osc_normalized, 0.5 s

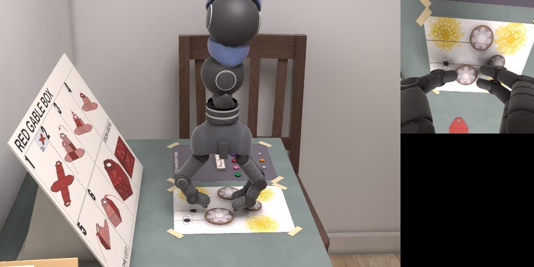R 644 -470 823, 0 0 -100, -76 65 1, 40, tips 0 -31 159, 15 33 162, -15 30 161. Base. Camera 1353 212 1426, -63 -66 -42, -73 69 1

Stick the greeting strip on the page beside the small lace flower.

[-0.427, -0.424, 0.070, 0.000, 0.000, 0.000, 0.66, 0.000, 0.018, -0.005, 0.000, -0.014, -0.006, 0.000, -0.010, -0.004, 0.000, 0.000, 0.000]
